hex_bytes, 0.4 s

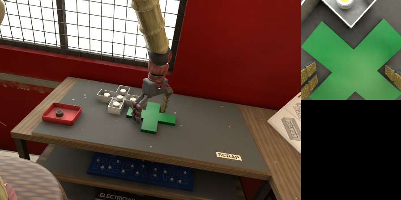R 68 525 725, 0 100 0, 79 0 62, 132. Camera 546, 7 52 85, 99 -13 0

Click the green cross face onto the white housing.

7F58008007F88087FF4DA
